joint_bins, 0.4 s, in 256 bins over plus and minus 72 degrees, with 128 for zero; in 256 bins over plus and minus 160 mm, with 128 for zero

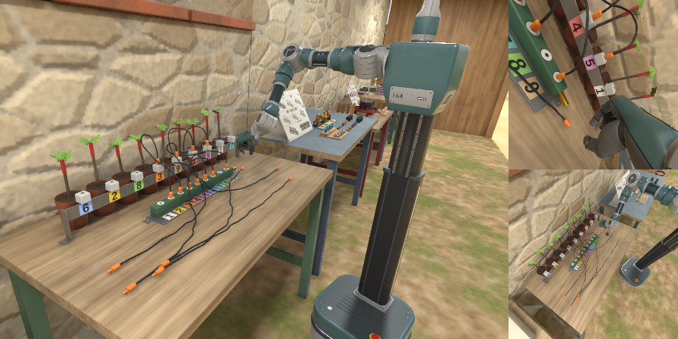R joints 60 93 -111 103 -149 72 -81, 228 -604 100, -44 -23 -87, 42 -91 2, 10, tips 15 29 124, 15 65 125, 6 43 75, -10 40 66, -21 39 60. Torso joints 830. Base. Camera 1205 360 558, -68 -63 -37, -70 72 6

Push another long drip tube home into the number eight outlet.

126 122 127 122 129 130 128 27 128 128 128 128 128 128 128 128 128 128 128 128 128 128 128 128 128 128 128
